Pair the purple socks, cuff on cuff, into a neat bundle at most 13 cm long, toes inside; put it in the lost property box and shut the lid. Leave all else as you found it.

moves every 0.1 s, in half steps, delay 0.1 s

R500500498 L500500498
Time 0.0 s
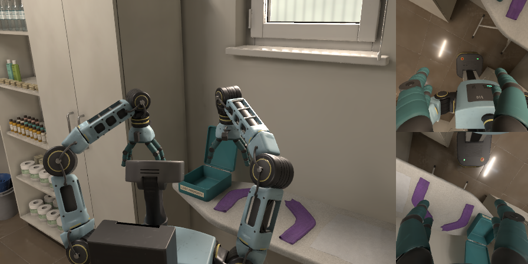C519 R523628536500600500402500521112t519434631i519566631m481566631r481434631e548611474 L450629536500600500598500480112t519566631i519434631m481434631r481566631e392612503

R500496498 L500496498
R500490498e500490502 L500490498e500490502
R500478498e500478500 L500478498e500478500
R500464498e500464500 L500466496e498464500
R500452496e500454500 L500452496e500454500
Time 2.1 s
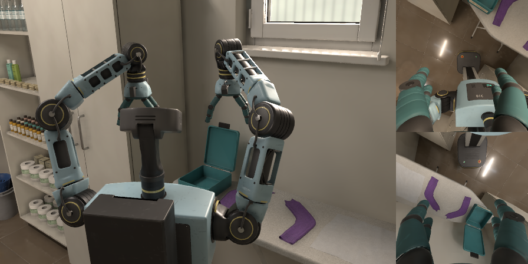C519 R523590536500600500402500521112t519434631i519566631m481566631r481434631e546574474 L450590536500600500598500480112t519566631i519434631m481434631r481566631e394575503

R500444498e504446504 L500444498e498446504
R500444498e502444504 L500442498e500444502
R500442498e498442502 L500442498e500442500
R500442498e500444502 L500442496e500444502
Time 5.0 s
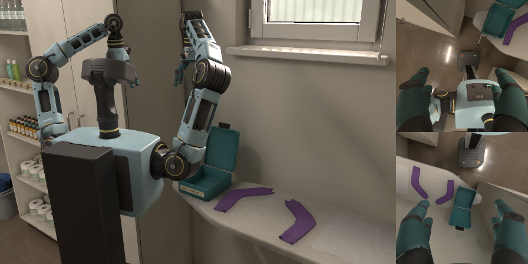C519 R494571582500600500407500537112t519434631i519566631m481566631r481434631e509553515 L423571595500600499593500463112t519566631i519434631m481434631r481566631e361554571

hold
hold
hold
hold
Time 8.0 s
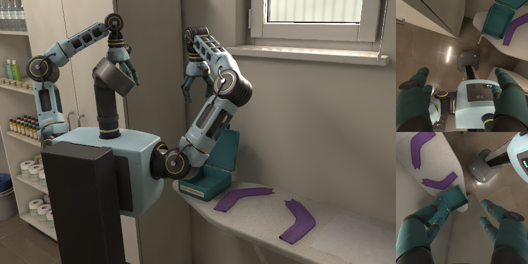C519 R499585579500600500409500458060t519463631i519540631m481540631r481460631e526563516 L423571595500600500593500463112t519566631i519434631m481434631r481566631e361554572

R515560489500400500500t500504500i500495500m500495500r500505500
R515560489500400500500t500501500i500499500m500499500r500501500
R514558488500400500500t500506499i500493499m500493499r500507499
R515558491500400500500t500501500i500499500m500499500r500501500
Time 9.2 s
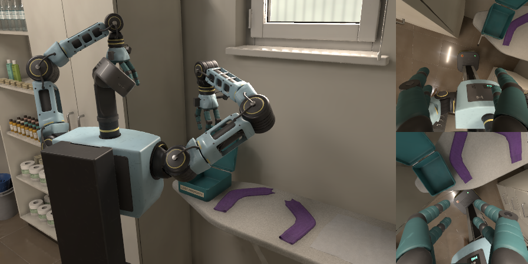C519 R507614575500600500550500413041t519472631i519529631m481529631r481471631e543582513 L423571595500600500593500463112t519566631i519434631m481434631r481566631e361554572

R515560491500400500500
R515558491500400500500
R515560491500400500500
R515562491500400500500
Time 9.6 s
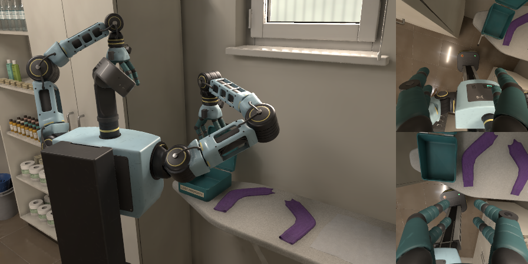C519 R509624574500600500588500452042t519471631i519529631m481529631r481471631e547589511 L424571595500600500593500463112t519566631i519434631m481434631r481566631e361554572

R515570489500400500500
R515580489500400500500
R515596489500402500500
R515610489501404498500
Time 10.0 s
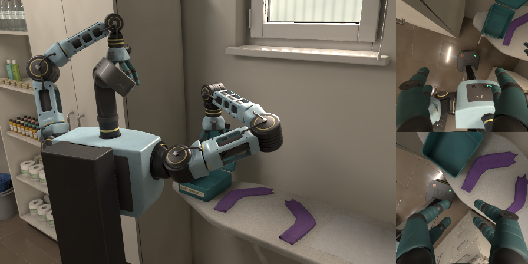C519 R512635573500600500600500506042t519471631i519529631m481529631r481471631e550596509 L424571595500600500593500463112t519566631i519434631m481434631r481566631e361554572

R515620489501410498500
R513624490503418499500e509544478
R511624489502428501500e507536479
R510622491503436499500
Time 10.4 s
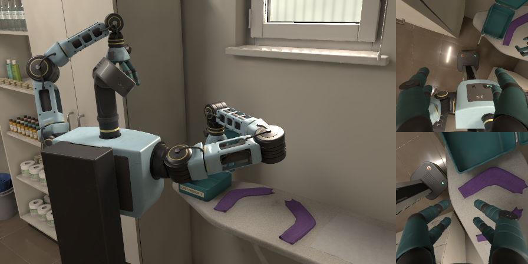C519 R515654572501600500585500553042t519471631i519529631m481529631r481471631e552605506 L424571595500600500593500463112t519566631i519434631m481434631r481566631e361554572

R510620491501442498500
R510618491501446498500
R510608491501452498500
R508590492503460499500
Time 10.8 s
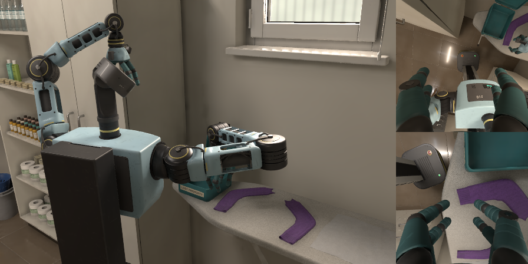C519 R517673571501600500562499579042t519471631i519529631m481529631r481471631e553610504 L424571594500600500593500463112t519566631i519434631m481434631r481566631e361554572

R504558495503474499500
R500530496
hold
hold
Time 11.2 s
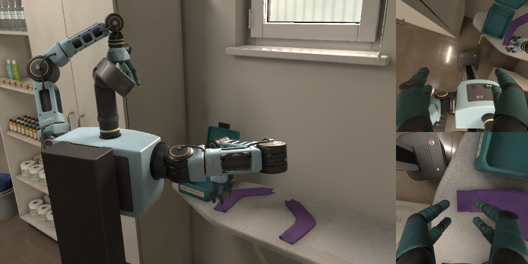C519 R518685570501600501547498588042t519471631i519529631m481529631r481471631e553613504 L424571595500600500593500463112t519566631i519434631m481434631r481566631e361554572

hold
R498498499
hold
hold
R498496499
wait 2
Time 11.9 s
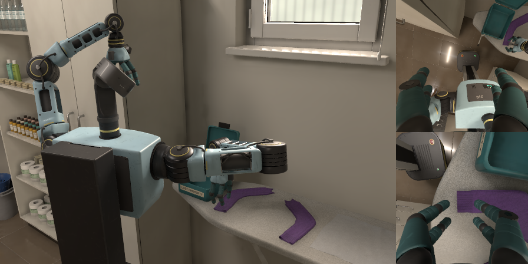C519 R518685570501600502547498588042t519471631i519529631m481529631r481471631e553613504 L424571595500600500593500463112t519566631i519434631m481434631r481566631e361554572

hold
R498514499
R499528502
R499542502
R499546502
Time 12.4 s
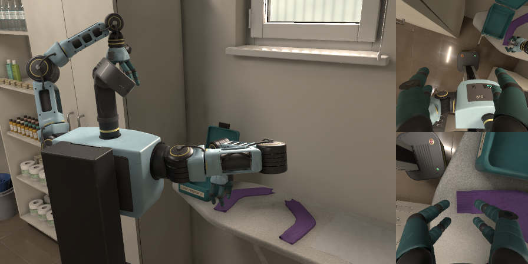C519 R518687570501600501547498588042t519471631i519529631m481529631r481471631e553614504 L424571594500600500593500463112t519566631i519434631m481434631r481566631e361554572

R500542500
R498536499
R499524497
hold
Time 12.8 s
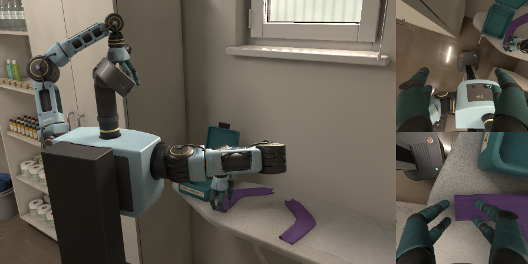C519 R518694571501600501547498588042t519471631i519529631m481529631r481471631e553616506 L424571595500600500593500463112t519566631i519434631m481434631r481566631e361554572

hold
hold
hold
R498502499
R498504499
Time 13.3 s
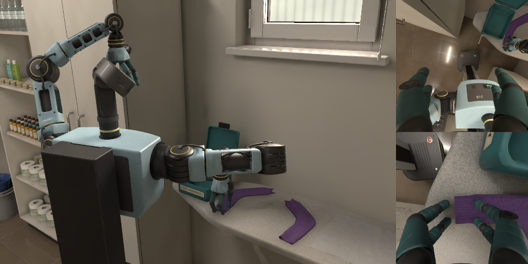C519 R518696570501600502547498588042t519471631i519529631m481529631r481471631e553616506 L424571595500600500593500463112t519566631i519434631m481434631r481566631e361554572

R498504499
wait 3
R500502500t500504500i500495500m500495500r500505500
R499500502
R501498503t500504500
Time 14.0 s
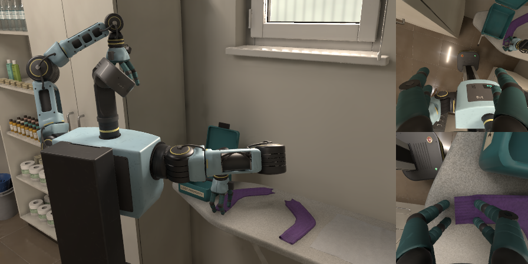C519 R518696570501600502547498588041t519471631i519528631m481529631r481471631e553616507 L423571594500600500593500463112t519566631i519434631m481434631r481566631e361554572

R501498503t500504500i500495500m500495500r500505500
R501498503t500504500i500495500m500495500r500505500
R501498503t500504500i500495500m500495500
R500498504t500504500i500495500m500495500r500505500
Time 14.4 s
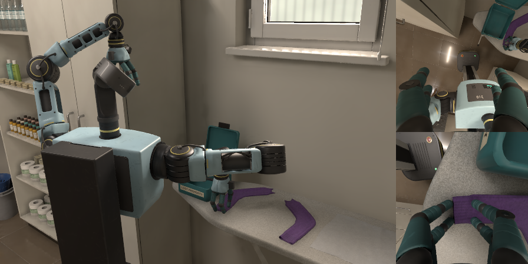C519 R519696571501600502547498588030t519477631i519523631m481523631r481478631e553616507 L424571595500600500593500463112t519566631i519434631m481434631r481566631e361554572

Rt500504500i500495500m500495500r500504500
R500498504t500504500i500495500m500495500r500504500
R500498504t500504500i500495500m500495500r500504500
R500498504t500504500i500495500m500495500r500504500
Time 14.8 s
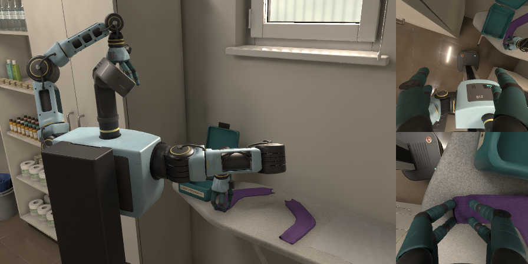C519 R519696572501600502547498588020t519482631i519518631m481518631r481482631e553616507 L424571595500600500593500463112t519566631i519434631m481434631r481566631e361554572

R501498503t500504500i500495500m500495500r500504500
R501498503t500504500i500495500m500495500r500504500
R501498503t500504500i500495500m500495500r500504500
Rt500504500i500495500m500495500r500504500
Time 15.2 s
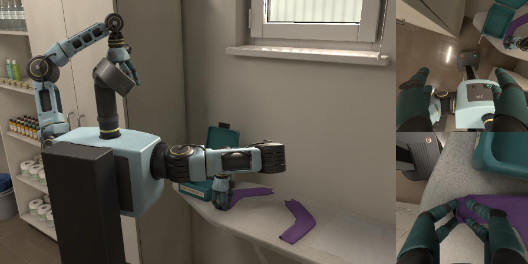C519 R520696573501600501547498588010t519487631i519513631m481513631r481487631e553616508 L424571595500600500593500463112t519566631i519434631m481434631r481566631e361554572

Rt500504500i500495500m500495500r500505500
Rt500504500i500495500m500495500r500505500
Rt500504500i500495500m500495500r500505500
Rt500505500i500494500m500494500r500506500
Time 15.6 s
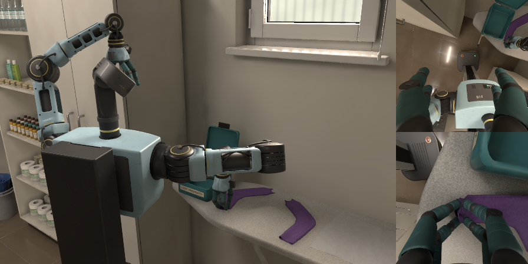C519 R520696573501600502547498588001t519491631i519508632m481508632r481491631e553616508 L424571595500600500593500463112t519566631i519434631m481434631r481566631e361554572

Rt500506500i500493499m500493499r500507499
R498500499t500502499i500497498m500496498r500508498
Rt500510495i500485493m500485493r500514493
R500488500501504503500t500520489i500469482m500469482r500530482
R503464503503508508500t500529481i500458468m500458467r500541468e501488481
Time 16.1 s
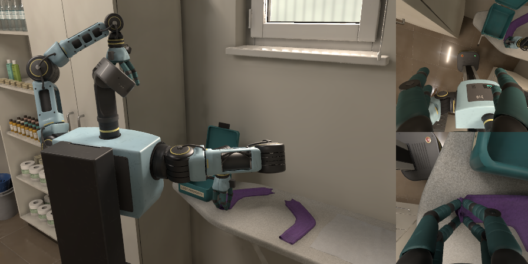C519 R520695573501600502547498588000t519492632i519508633m481508633r481492633e553616508 L424571594500600500593500463112t519566631i519434631m481434631r481566631e361554572

R512434512508516512500t500531479i500456464m500456463r500543464e502480464
R526408521512522518500m500456464
R538392533515526521500r500543465
R549380544517528522500
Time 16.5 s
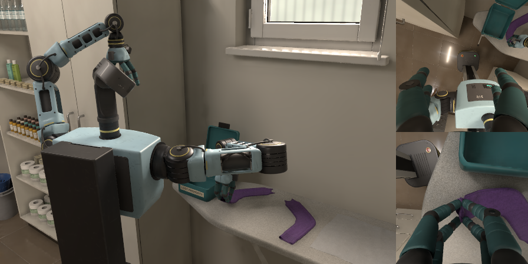C519 R522685576495600506554498584000t519492632i519507632m481507633r481492633e553614504 L423571595500600500593500463112t519566631i519434631m481434631r481566631e361554572

R557376552517530522500
R560372555517532522500
R561372556516532520500
R561372556515532517500
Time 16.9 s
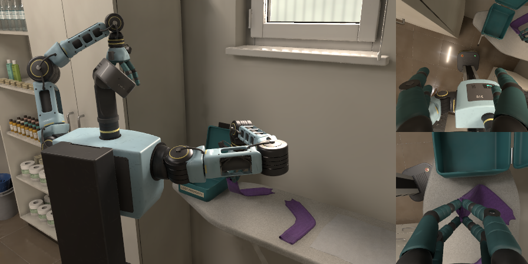C519 R531666584484597517568498574000t518492632i519507632m481507633r481492633e553611499 L424571595500600500593500463112t519566631i519434631m481434631r481566631e361554572

R560372555512532512500e497466529
R559372557510532506500
R560372553508538501500
R566374549507548499500t500530481
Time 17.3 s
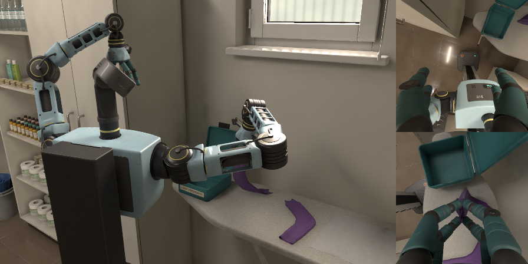C519 R541646593481595526579499561000t518493631i519507632m481507633r481492633e552607502 L424571594500600500593500463112t519566631i519434631m481434631r481566631e361554572

R569384537508560497500
R573400522506574496500
R573424502506584496500m500457464
R569448485506590496500
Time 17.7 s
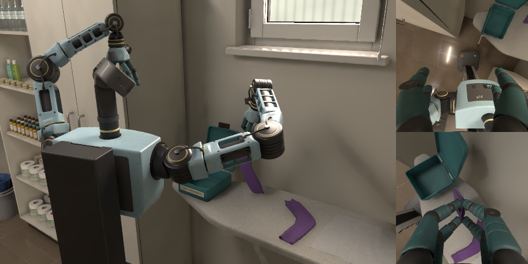C519 R553628599492594534595497531000t518493631i519507633m481507633r481492633e551601508 L424571595500600500593500463112t519566631i519434631m481434631r481566631e361554572

R565466475508592497500e499488476
R562476471510592498500
R561482469512592498500
R559486468511592500500
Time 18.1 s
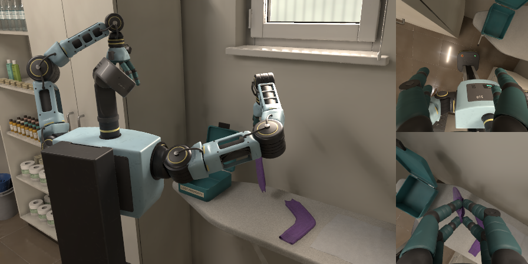C519 R564622596511592537598496481000t518493631i519508633m481507633r481492633e551599505 L424571594500600500593500463112t519566631i519434631m481434631r481566631e361554572

R559490468511592500500
R558492470512590498500
R560494471513590499500
R560496471516590498500
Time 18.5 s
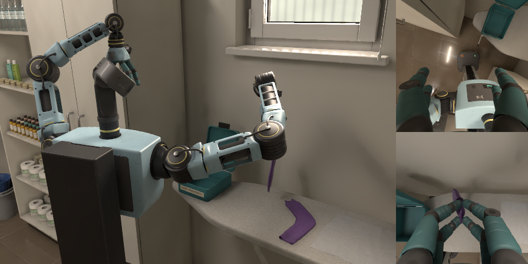C519 R575621591528590532577499436000t518493631i519508633m481507633r481492633e551599503 L424571594500600500593500463112t519566631i519434631m481434631r481566631e361554572

R561498469516590498500
R561502469516590498500
R561504469517590501500e497492512
R561508469517590501500
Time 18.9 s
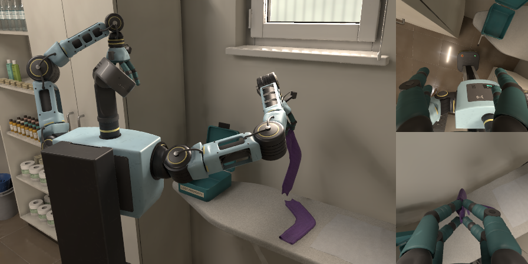C519 R585621586542588522537506407000t518494631i519508633m481507633r481492633e551599503 L424571594500600500593500463112t519566631i519434631m481434631r481566631e361554572

R561508469520588499500
R560510471520588498500
R555510471519582497500
R547508476515568495500
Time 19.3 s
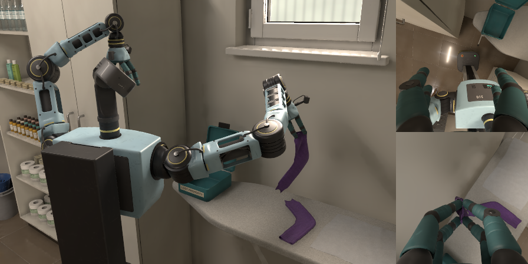C519 R596622581549586509489516402000t518494631i519508633m481507633r481492633e551599505 L424571595500600500593500463112t519566631i519434631m481434631r481566631e361554572

R533506483510548496500
R517502490506528496500
hold
hold
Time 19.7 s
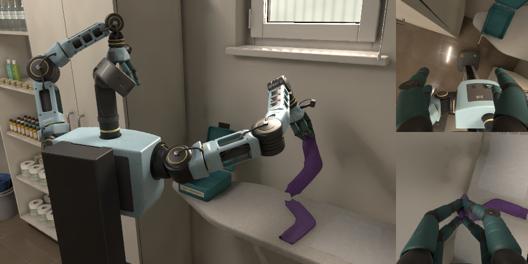C519 R602624579552585500465522409000t518494631i519508633m481507633r481492633e550598508 L424571595500600500593500463112t519566631i519434631m481434631r481566631e361554572

hold
hold
hold
Rt501528481
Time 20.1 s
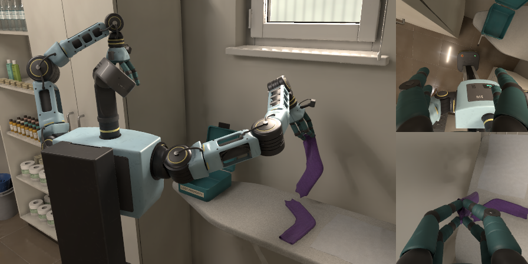C519 R602623579553585500464522409000t518494631i519508633m481507633r481492633e550598508 L424571594500600500593500463112t519566631i519434631m481434631r481566631e361554572

hold
hold
hold
hold
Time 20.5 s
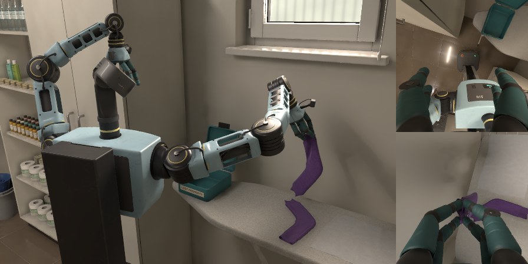C519 R602623579553585500464522409000t518495631i519508633m481507633r481492633e550598508 L424571594500600500593500463112t519566631i519434631m481434631r481566631e361554572

hold
hold
hold
hold
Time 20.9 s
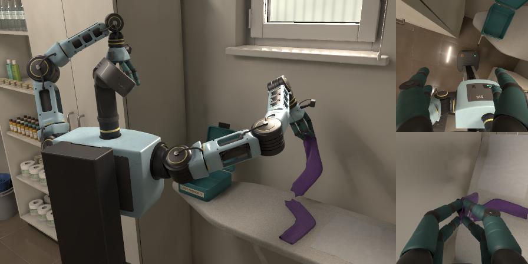C519 R602623579553585500464522409000t518495631i519508633m481507633r481492633e550598508 L424571594500600500593500463112t519566631i519434631m481434631r481566631e361554572

hold
hold
hold
hold
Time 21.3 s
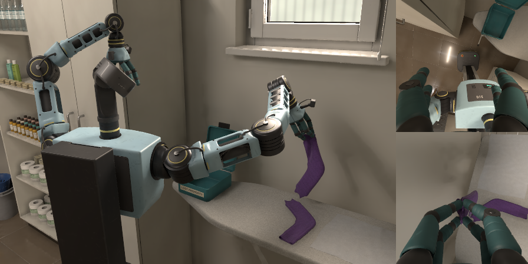C519 R602623579553585500464522409000t518495631i519508633m481507633r481492633e550598508 L424571594500600500593500463112t519566631i519434631m481434631r481566631e361554572

R496516490499502502500
R493536480498504504500
R486554466497504507500
R479562452494504510500
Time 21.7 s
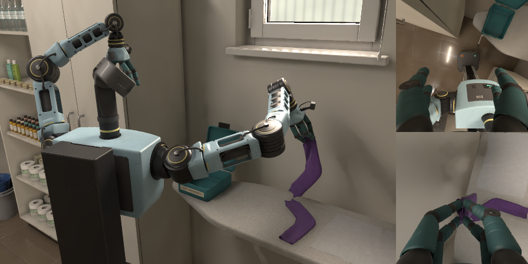C519 R601627577552586499463522410000t518495631i519508633m481507633r481492633e551599507 L424571595500600500593500463112t519566631i519434631m481434631r481566631e361554572

R471564440489504515500
R467566432489504517500
R463568426488504519500
R462572426489504517500
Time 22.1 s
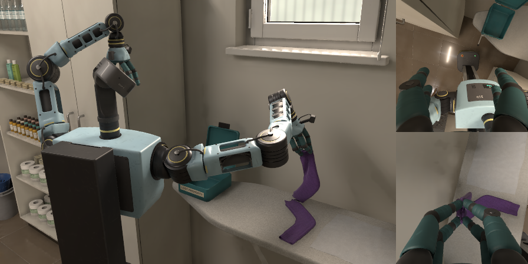C519 R597637568545589494460514410000t518495631i519508633m481507633r481492633e552604500 L424571594500600500593500463112t519566631i519434631m481434631r481566631e361554572

R460574423491504516500
R460576423492504514500
R460578423492502514500
R460580423492502514500
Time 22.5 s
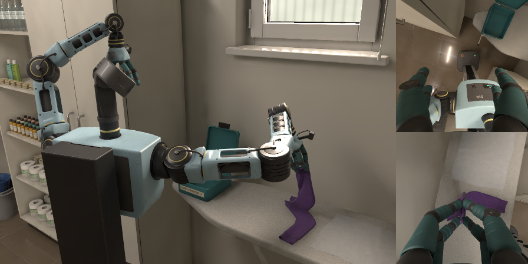C519 R591650556538592489457507410000t518495631i519508633m481507633r481492633e552611490 L424571594500600500593500463112t519566631i519434631m481434631r481566631e361554572

R462580424496504514500
R462582426499508513500
R464582429503510514500
R467582434507514514500e470544438
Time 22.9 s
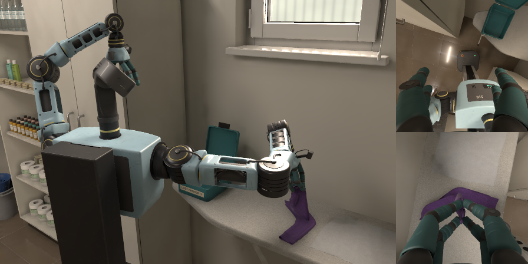C519 R586663544531594486455502411000t518495631i519508633m481507633r481492633e549617479 L424571594500600500593500463112t519566631i519434631m481434631r481566631e361554572

R470580438511516515500e467544439
R471580440513518516500
R473576445514520519500
R478572450515522521500
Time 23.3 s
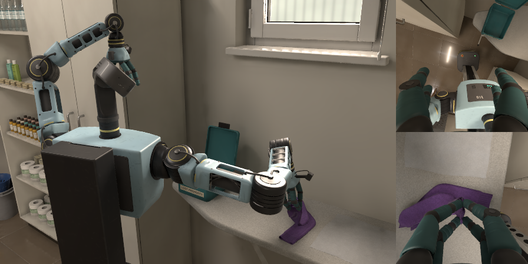C519 R581676534522597490447503415000t518495631i519508633m481507633r481492633e544624469 L424571594500600500593500463112t519566631i519434631m481434631r481566631e361554572

R485564457514524523500
R490558461514526523500
R492552466514526523500
R493546469513524521500
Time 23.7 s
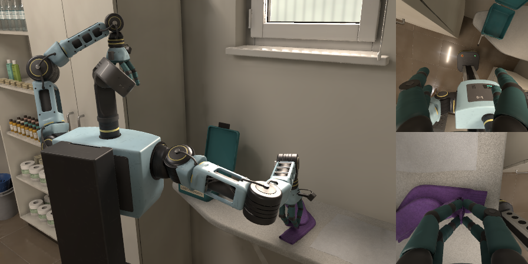C519 R578687527509600495436502423000t519495631i519508633m481507633r481492633e539627462 L424571594500600500593500463112t519566631i519434631m481434631r481566631e361554572

R496530479509518515500
R496516488e493512495
hold
hold
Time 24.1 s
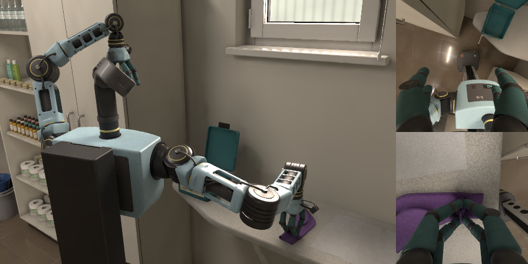C519 R578692524500600500429500430000t519495630i519508633m481507633r481492633e537629460 L424571594500600500593500463112t519566631i519434631m481434631r481566631e361554572

hold
hold
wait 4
R493496495t499522486i500460469m500462470r500538471
R490496492t499500497i500485489m500486490r500514490
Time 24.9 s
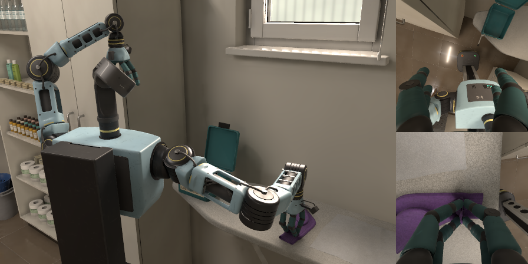C519 R578692524500600500429500430000t519496630i519509633m481507633r481492633e537630460 L424571594500600500593500463112t519566631i519434631m481434631r481566631e361554572

R488496488t499476502i500518498m500520499r500481499
R488492488t500469502i500531498m500533499r500468499
R483470484t500466501i500536499m500537499r500464499
R481446483500498500500t500482499i500522499m500522499r500479499
